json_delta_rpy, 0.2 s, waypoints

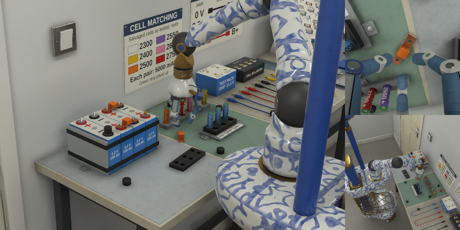R 511 -125 62, 1 0 -100, 73 68 1, 36, tips 0 -26 146, 23 13 146, -23 13 146. Base. Camera -502 1179 853, 57 -70 -43, -77 -63 2

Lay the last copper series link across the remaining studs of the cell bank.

{"arm": {"position": {"x": -2.9, "y": -0.1, "z": -22.2}, "rotation": {"roll": -0.3, "pitch": -0.9, "yaw": 0.0}, "grip": 0.20, "thumb": {"thumb_x": 0.0, "thumb_y": 5.0, "thumb_z": -2.0}, "index": {"index_x": -6.0, "index_y": -3.0, "index_z": -2.0}, "middle": {"middle_x": 6.0, "middle_y": -3.0, "middle_z": -2.0}}, "base": {"forward": -0.2, "left": 0.0, "turn_left": 0.0}}
